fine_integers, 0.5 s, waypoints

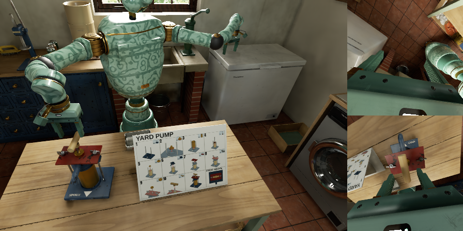R 506 -504 333, 2 1 -100, -54 -84 -2, 61. L 232 677 313, 0 0 -100, 0 -100 0, 110. Base. Camera 1117 -520 850, -60 48 -64, 59 80 4
50575,-50350,33292,-29970,8767,-183,6056,23189,67737,31320,-31414,-26,21,11000,0,0,0

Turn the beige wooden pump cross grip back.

50581,-50305,28351,-29962,9051,-108,6056,23181,67738,31324,-31416,-25,20,11000,6,-2,-3
